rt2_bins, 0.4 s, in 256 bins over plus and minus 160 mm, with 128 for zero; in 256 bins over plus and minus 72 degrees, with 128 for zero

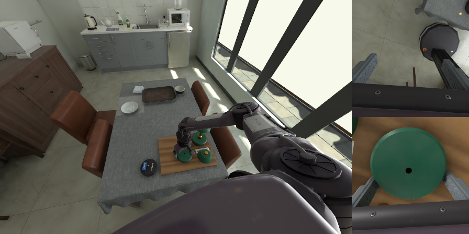R 430 -231 25, 0 0 -100, -21 98 0, 110. L 291 415 578, 0 0 -100, 0 -100 0, 110. Base. Head -26 49. Camera 125 -33 809, 59 -29 -75, -43 -90 0

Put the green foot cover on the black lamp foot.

0 129 128 128 128 128 128 34 128 128 128 128 128 128 0 128 128 128 128 128
